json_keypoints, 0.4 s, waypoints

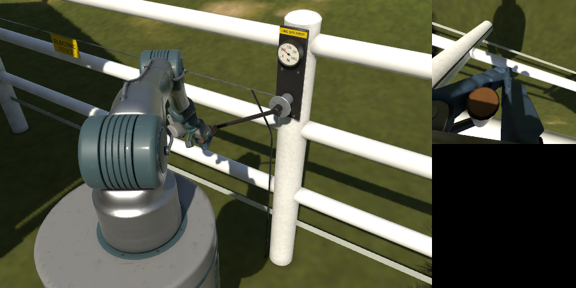R 256 711 777, 33 26 -91, -70 71 -6, 0. Camera 99 -524 1736, 13 78 -61, 98 -19 -4
{"arm": {"points": [216.7, 680.5, 885.9, 263.5, 704.1, 777.5, 249.4, 718.3, 776.3]}}

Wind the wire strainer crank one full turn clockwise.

{"arm": {"points": [187.8, 714.3, 1007.7, 235.1, 737.5, 899.4, 220.6, 752.0, 898.1]}}
